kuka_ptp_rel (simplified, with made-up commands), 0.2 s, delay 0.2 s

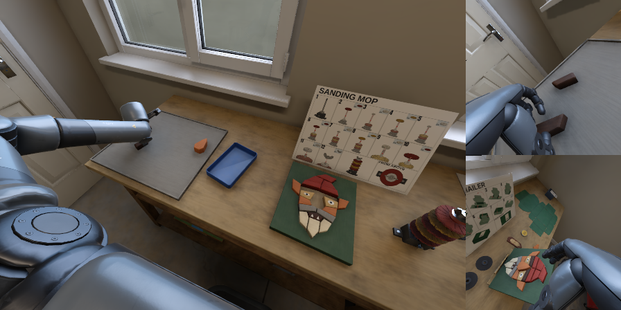R joints 130 88 -123 51 -96 108 -113, 488 -586 1218, -12 21 -97, -13 -97 -19, 96, tips 17 -13 122, 29 106 123, 6 107 125, -18 107 121. L joints 40 90 -74 90 51 -62 113, 508 629 816, 0 0 -100, -17 -99 0, 17, tips 17 -23 108, 26 -69 109, 6 -44 75, -13 -40 66. Torso joints 624. Base. Head 22 48. Camera 123 29 1377, 62 25 -74, 37 -93 0

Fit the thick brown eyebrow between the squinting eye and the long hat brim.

L: PTP_REL {A1 -0.81, A2 -0.09, A3 0.97, A4 -0.11, A5 -0.17, A6 -0.08, A7 -0.22}
L: GRIP(10.2)
L: SET_thumb({thumb_x 0.1, thumb_y -1.8, thumb_z 0.1})
L: SET_index({index_x -0.2, index_y 2.4, index_z 0.0})
